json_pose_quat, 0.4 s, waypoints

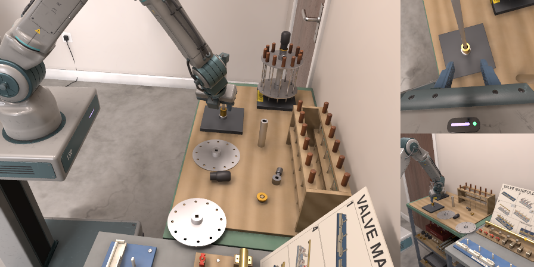R 576 158 110, 15 55 -82, 96 -26 0, 50. Camera 553 -733 691, -4 79 -61, 100 5 0
{"arm": {"position": [0.576, 0.158, 0.110], "rotation": [0.181, -0.758, -0.579, -0.240], "gripper": 0.050}}

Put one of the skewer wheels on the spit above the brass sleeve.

{"arm": {"position": [0.566, 0.032, 0.067], "rotation": [0.183, -0.758, -0.579, -0.239]}}
